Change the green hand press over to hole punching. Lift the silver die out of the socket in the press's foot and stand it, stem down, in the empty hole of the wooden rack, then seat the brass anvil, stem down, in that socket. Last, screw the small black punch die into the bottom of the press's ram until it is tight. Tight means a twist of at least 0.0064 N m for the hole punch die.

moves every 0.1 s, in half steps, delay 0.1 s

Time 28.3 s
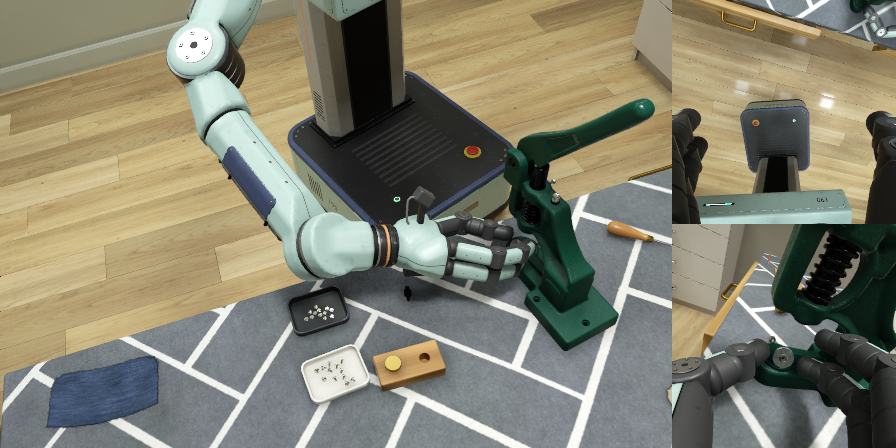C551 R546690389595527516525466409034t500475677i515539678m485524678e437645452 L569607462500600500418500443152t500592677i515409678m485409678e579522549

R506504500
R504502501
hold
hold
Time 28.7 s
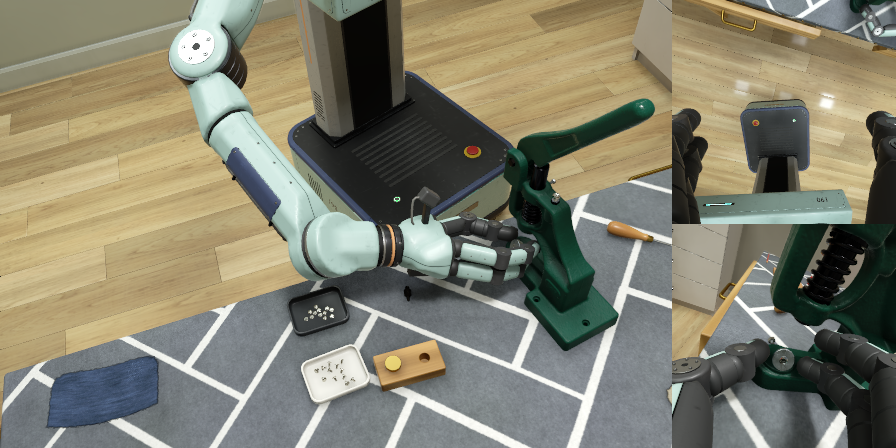C551 R547690389595527515524466409034t500475677i515539678m485524678e438645452 L569607462500600500418500443152t500592677i515409678m485409678e579522549

hold
Rt500509499m500493499
Rt500512496m500491497
Rt500512496m500491497
Rt500512496m500491497
Rt500511496
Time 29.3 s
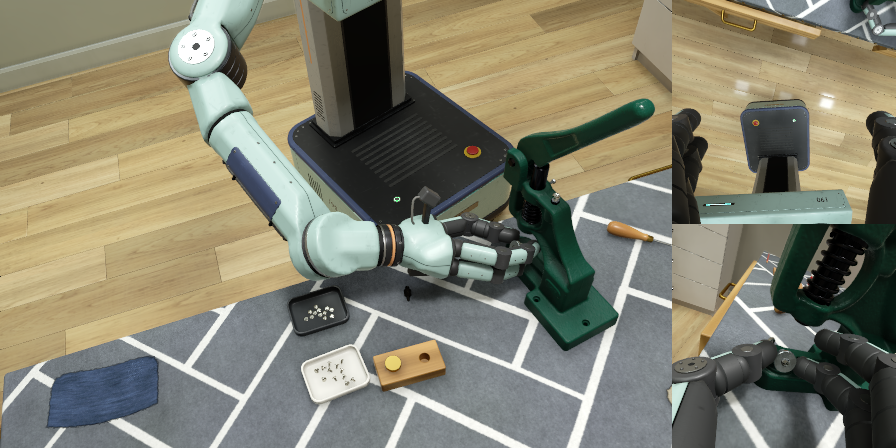C551 R547690389595527515524466409024t500483675i515539678m485520677e438645452 L569607462500600500418500443152t500592677i515409678m485409678e579522549

Rt500511496
Rm500489496
Rt500509496
hold
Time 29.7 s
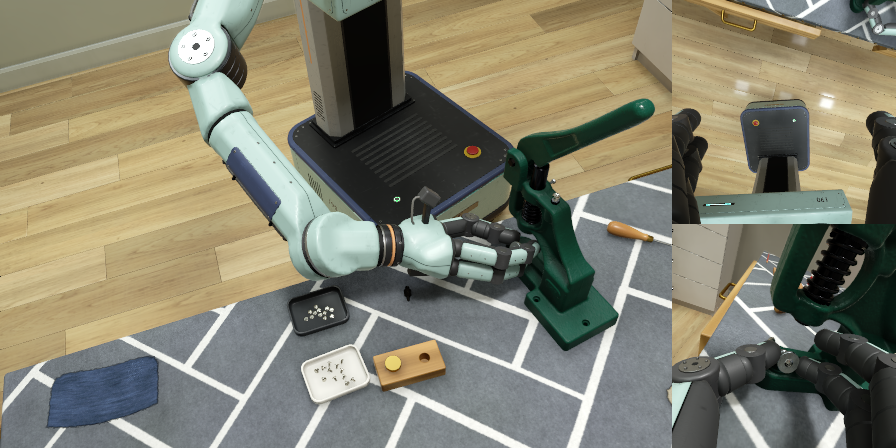C551 R547690389595527515524466409021t500486674i515539678m485522678e438645452 L569607462500600500418500443152t500592677i515409678m485409678e579522549

hold
R498498501
R496496499
R489492499
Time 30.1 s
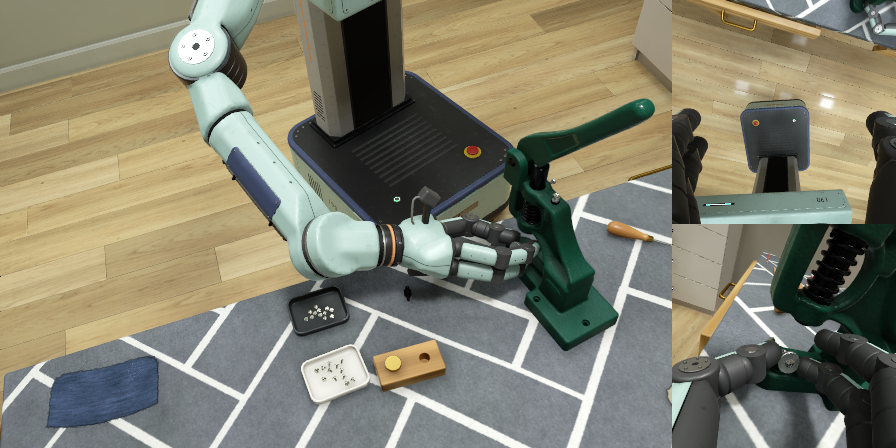C551 R547690389595527515524466409021t500487674i515539678m485522678e438645452 L569607462500600500418500443152t500592677i515409678m485409678e579522549

R484488497
R478484497
R476484497
R480490498
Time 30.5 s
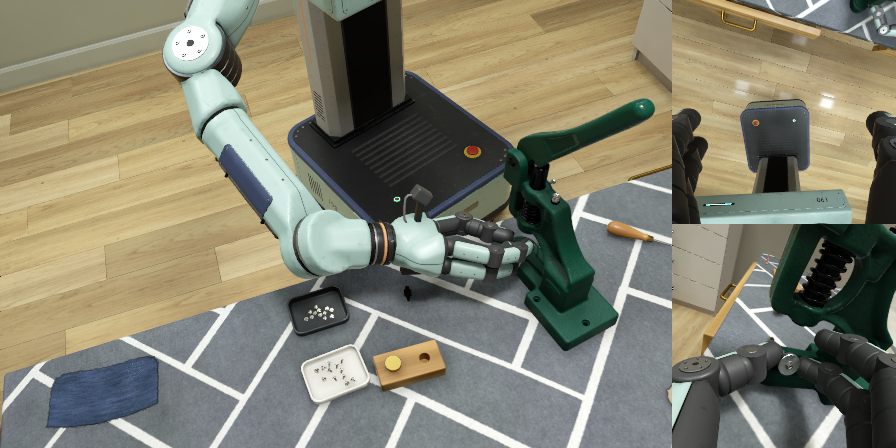C551 R544688388595527515524466409020t500487673i515539678m485522678e435643452 L569607462500600500418500443152t500592677i515409678m485409678e579522549

R489492497
R496496499
hold
hold
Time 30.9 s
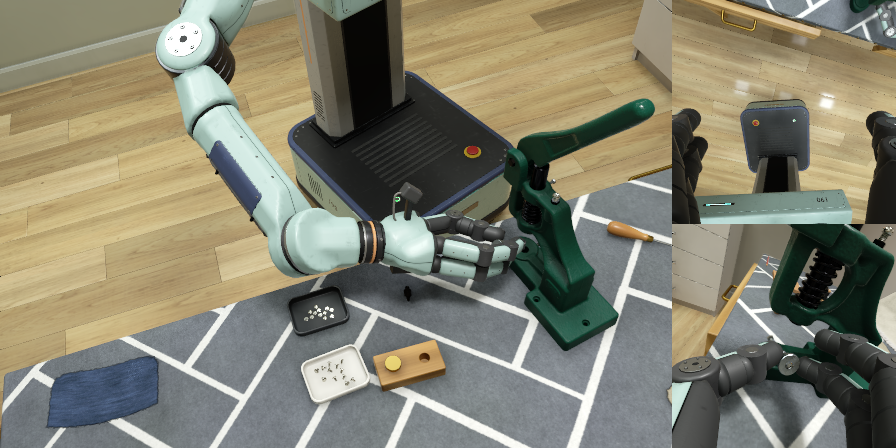C551 R541686388595527515524466409020t500487673i515539678m485522678e434642452 L569607462500600500418500443152t500592677i515409678m485409678e579522549

hold
R494498496501500504500
R487494492500502506500
R476488485498506513500e479474500
R469488481498508520500e474460498
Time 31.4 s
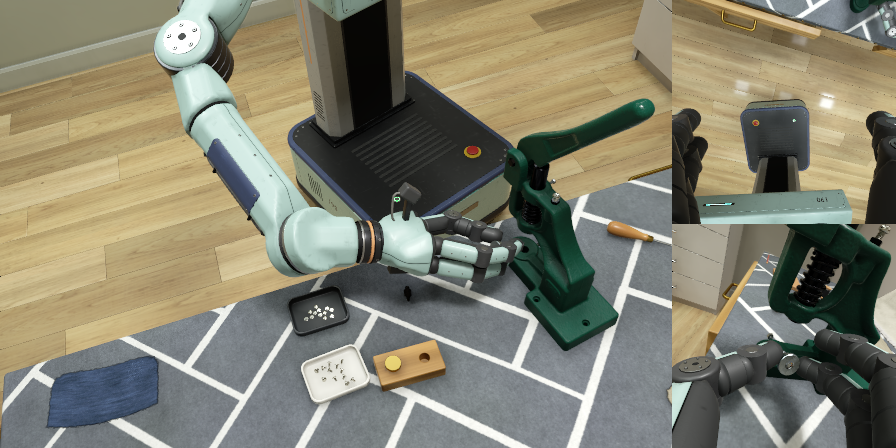C551 R540686387594530515524467409020t500487673i515539678m485522678e433640452 L569607462500600500418500443152t500592677i515409678m485409678e579522549

R464486472496508527500e477440493
R467488469496510533500e483428487
R470488466497512535500
R474490466497512535500
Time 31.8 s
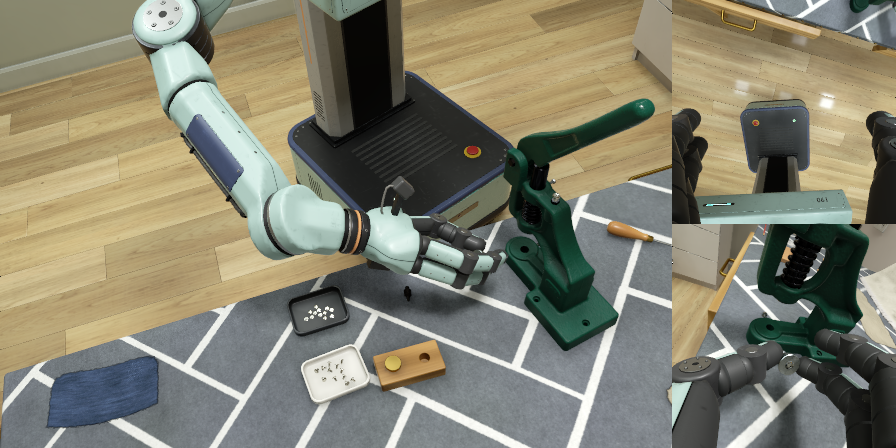C551 R533684382588546508524469408020t500487673i515539678m485522678e428629451 L569607462500600500418500443152t500592677i515409678m485409678e579522549

R476494466497512535500
R478494465497512537500
R478494465497512537500
R478494465495512537500
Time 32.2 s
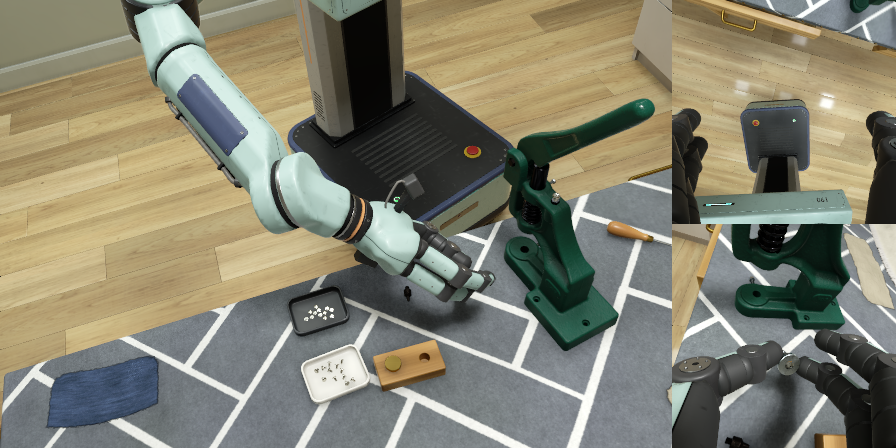C551 R527683374574567500523474406020t500487673i515539678m485522678e430613447 L569607462500600500418500443152t500592677i515409678m485409678e579522549

R476494466495512537500
R478494465497512537500
R478494465497512537500
R480496464495512537500
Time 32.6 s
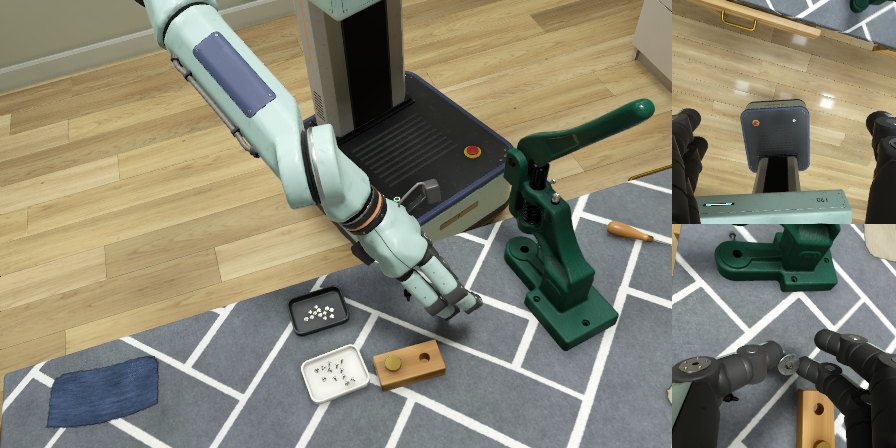C551 R522683366554584492522477405020t500487673i515539678m485522678e438598444 L569607462500600500418500443152t500592677i515409678m485409678e578522549

R479494462495512537500e561462489
R481496466497512535500e565472487
R481496468496510533500e564478490
R485498473497508528500
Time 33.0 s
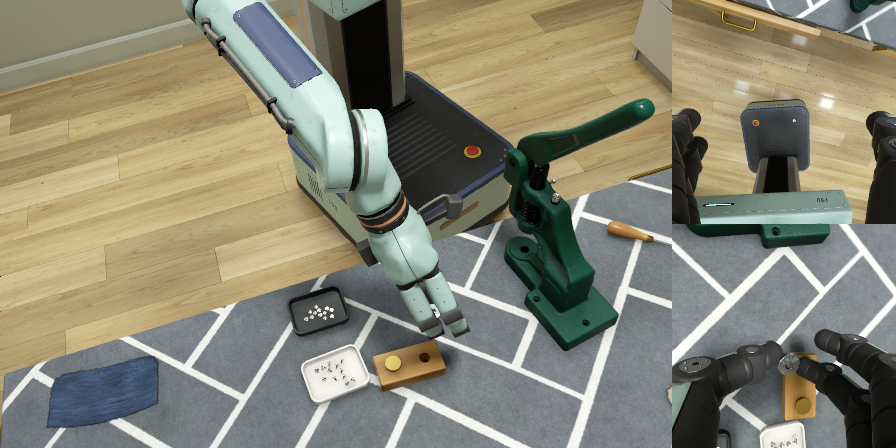C551 R516682359530594486519480404020t500487673i515539678m485522678e451590441 L569607462500600500418500443152t500592677i515409678m485409678e579522549

R490498482498506520500
R493500490498506513500
R496500495
hold
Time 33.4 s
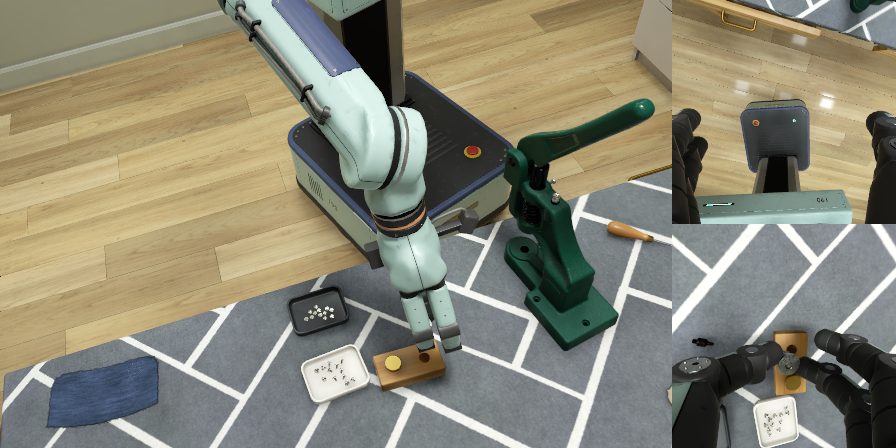C551 R513682354514598483517481403020t500487673i515539678m485522678e461588439 L569607462500600500418500443152t500592677i515409678m485409678e579522549

hold
R501500502
hold
R499502498
R500506494
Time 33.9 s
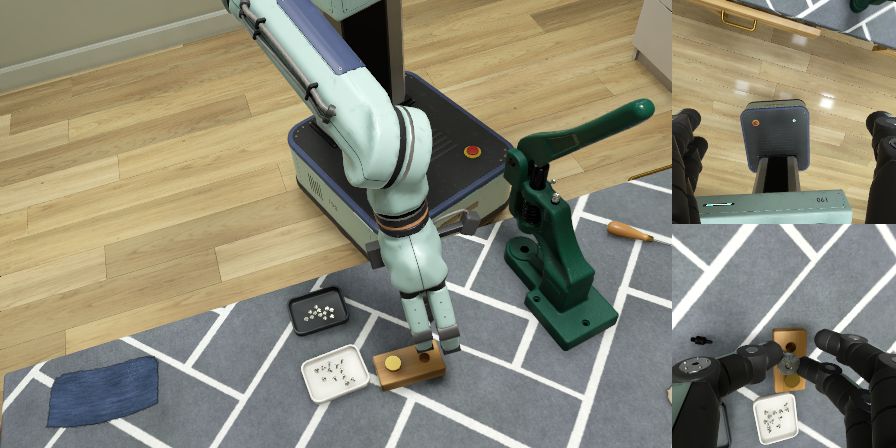C551 R513682354514598483517481403020t500487673i515539678m485522678e461588439 L569607462500600500418500443152t500592677i515409678m485409678e579522549

R500516487
R500524481
R500528479
R501526483
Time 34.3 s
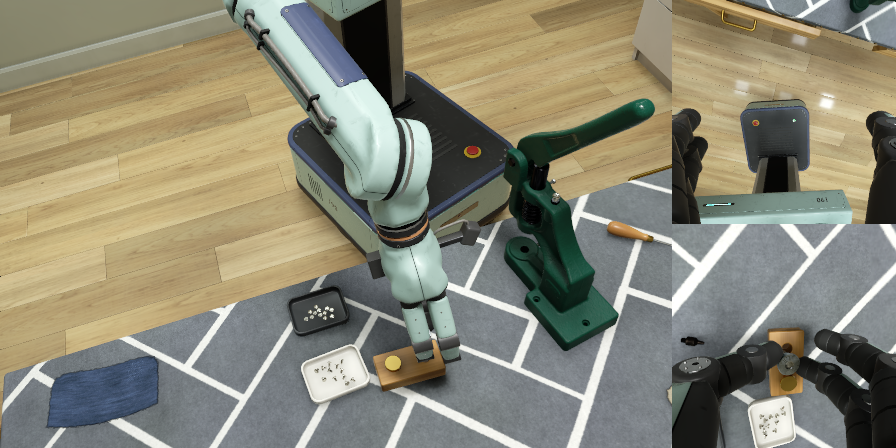C551 R513685351514598483517481403020t500487673i515539678m485522678e463592438 L569607462500600500418500443152t500592677i515409678m485409678e579522549

R501520489
R501512496
hold
R500502500
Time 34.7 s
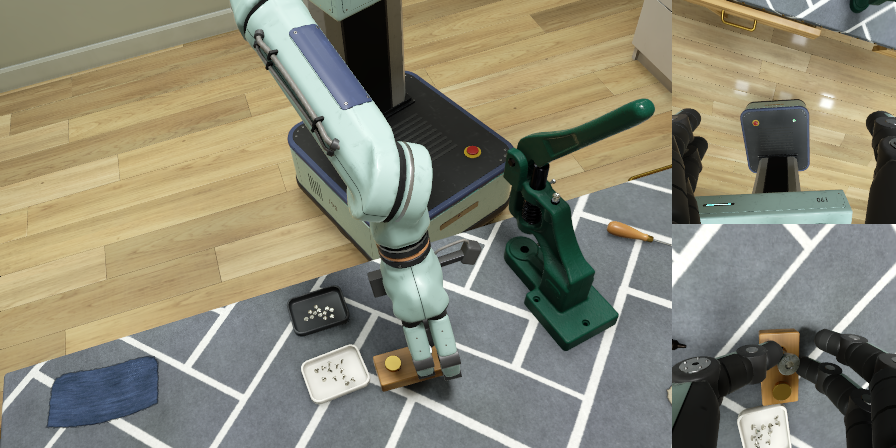C551 R513689349514598483517481403020t500487673i515539678m485522678e466597438 L569607462500600500418500443152t500592677i515409678m485409678e579522549

R500500500
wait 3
R503502501
R503506501
R503506501
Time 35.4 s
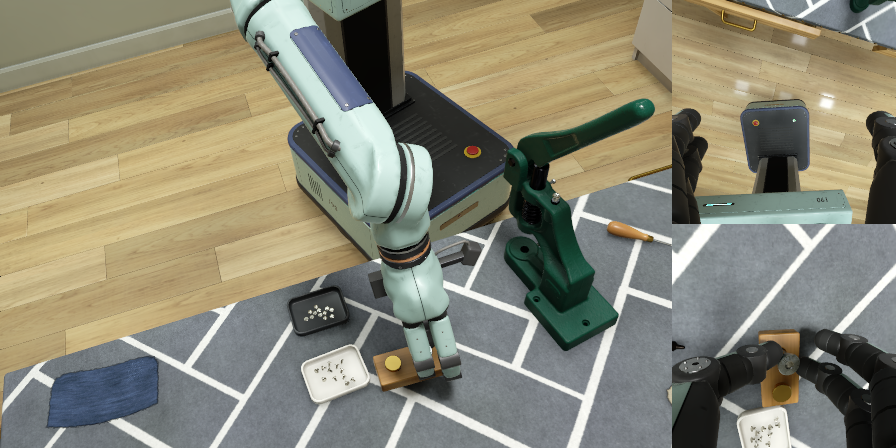C551 R514690349514598483517481403020t500487673i515539678m485522678e467597437 L569607462500600500418500443152t500592677i515409678m485409678e579522549

R500504500
R501502502
R501504502
R500504500
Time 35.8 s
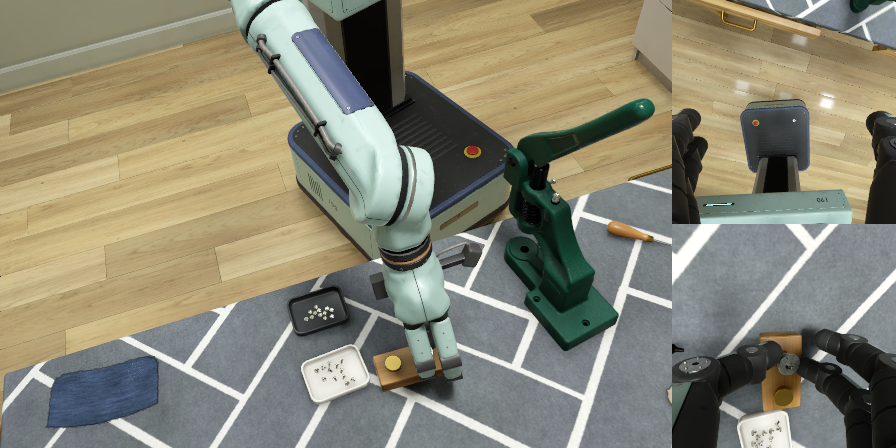C551 R514691349514598483517481403020t500487673i515539678m485522678e467597437 L569607462500600500418500443152t500592677i515409678m485409678e579522549

hold
hold
Rt500496500m500504500
Rt500494500m500505500
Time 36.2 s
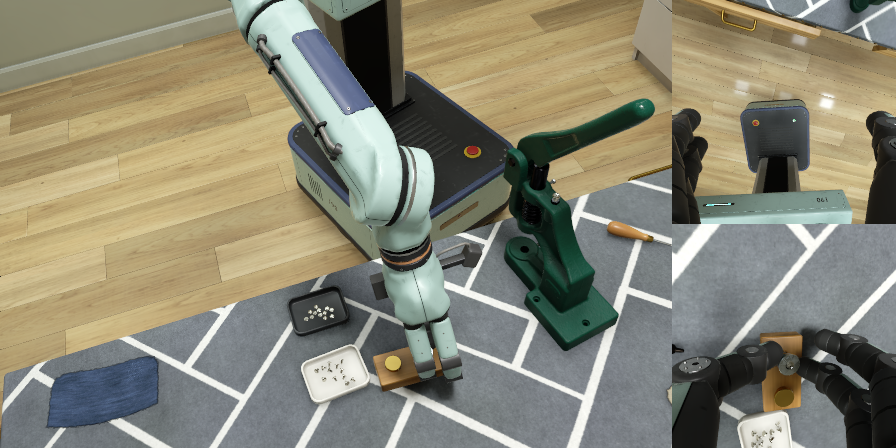C551 R514691349514598483517481403020t500488673i515539678m485522678e467598437 L569607462500600500418500443152t500592677i515409678m485409678e579522549

Rt500493501m500505500
Rt500493502m500502500
Rt500495503m500498500
Rt500498503
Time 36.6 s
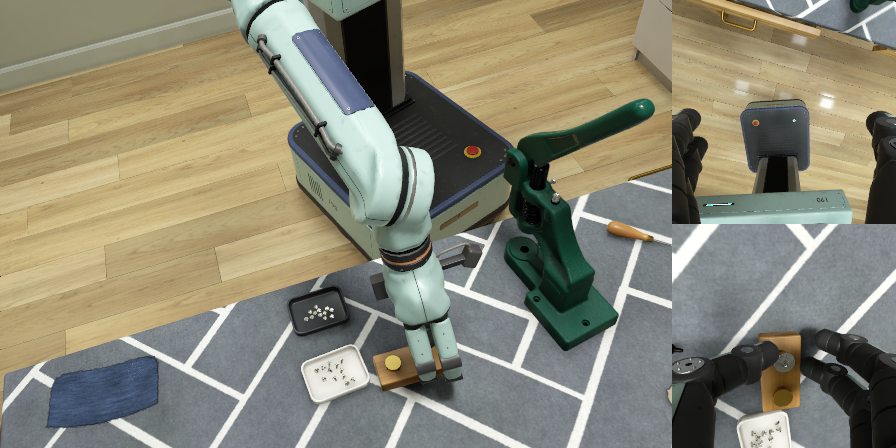C551 R514691349514598483517481403027t500484673i515539678m485527678e467598437 L569607462500600500418500443152t500592677i515409678m485409678e579522549

Rt500501503m500497500
Rt500503502
Rt500504500
R500506500t500504499
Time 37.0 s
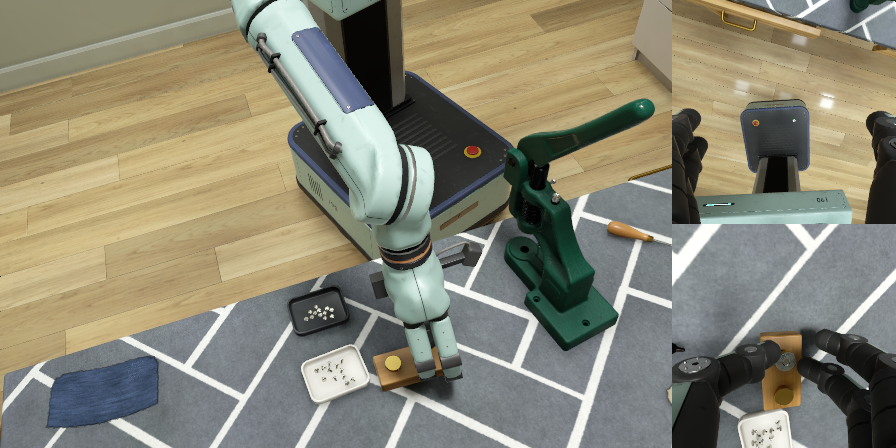C551 R514691349514598483517481403022t500486675i515539678m485524678e467597437 L569607462500600500418500443152t500592677i515409678m485409678e579522549

Rt500501498
Rt500496499
Rt500495499
Rt500495499m500499500
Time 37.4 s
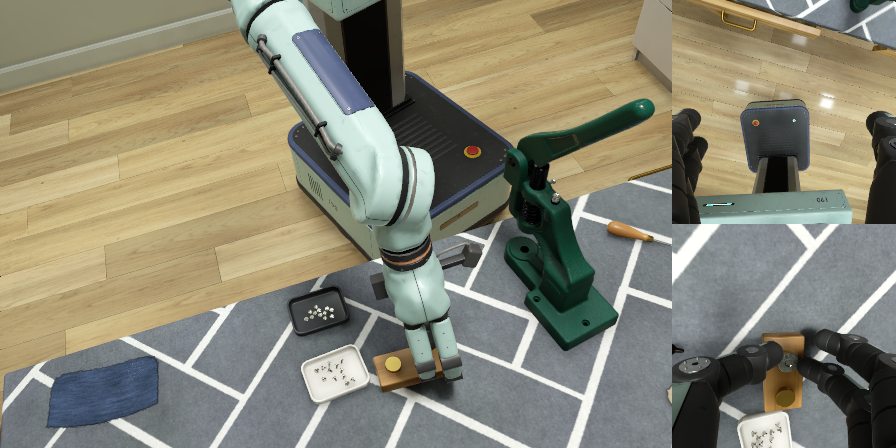C551 R514691349514598483517481403021t500487673i515539678m485524678e467598437 L569607462500600500418500443152t500592677i515409678m485409678e579522549

Rt500495500
Rt500496502
Rt500494501i500507500m500503500
Rt500493501i500509501
Rt500493500i500509500
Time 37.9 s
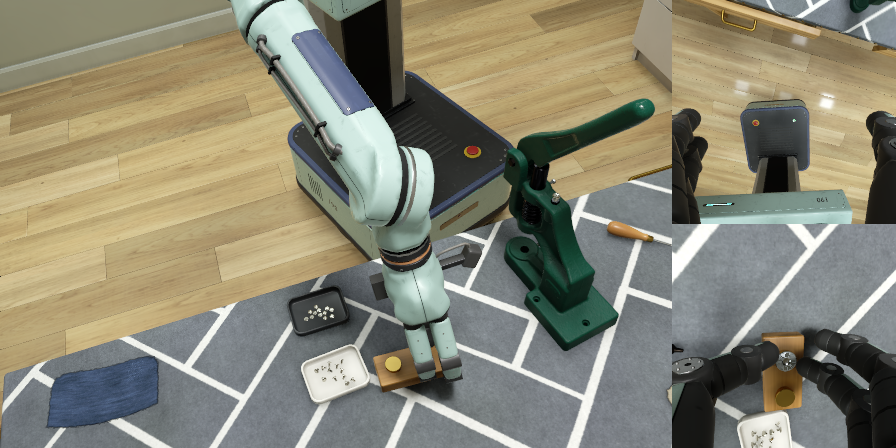C551 R514691349514598483517481403026t500484672i515540678m485524678e467598437 L569607462500600500418500443152t500592677i515409678m485409678e579522549

Ri500509500
Rt500498501i500509500
Rt500502501i500509500
Rt500502502i500508500
